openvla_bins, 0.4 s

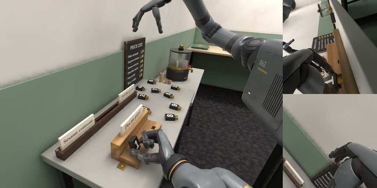R 29 -293 728, -5 89 45, -98 -12 13, 96, tips 17 -13 122, 29 106 124, 6 107 125, -18 107 121. L -13 157 490, -88 7 47, -33 63 -71, 13, tips 16 -25 123, 25 -65 125, 6 -44 64, -13 -42 57. Camera 412, 5 -89 -45

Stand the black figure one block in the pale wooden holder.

128 128 128 128 128 128 255 128 128 128 128 128 128 128 128 128 128 128 128 132 130 127 128 128 128 0 130 128 128 128 129 128 128 127 127 128 127 127
